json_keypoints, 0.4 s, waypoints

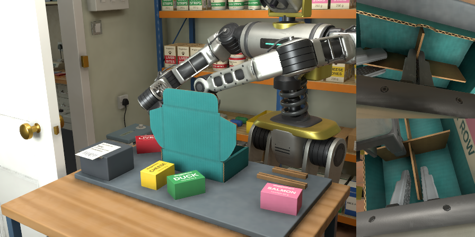R 405 -112 919, -11 70 -71, 99 16 0, 18. L 376 -58 920, 0 0 -100, -16 99 0, 2. Base. Camera 1268 749 1390, -66 -69 -29, -71 70 -4
{"right": {"points": [419.1, -196.2, 1003.8, 386.4, -115.6, 919.0, 424.3, -109.2, 919.1]}, "left": {"points": [376.0, -57.6, 1039.9, 373.8, -47.1, 919.9, 377.5, -68.8, 920.0]}, "base": [0.0, 0.0, 0.000]}

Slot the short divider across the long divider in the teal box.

{"right": {"points": [422.5, -212.2, 1019.7, 389.8, -131.4, 934.9, 427.7, -125.1, 935.0]}, "left": {"points": [375.9, -57.6, 1040.9, 372.2, -37.2, 920.9, 379.1, -78.6, 921.0]}, "base": [-0.1, 0.0, 0.000]}
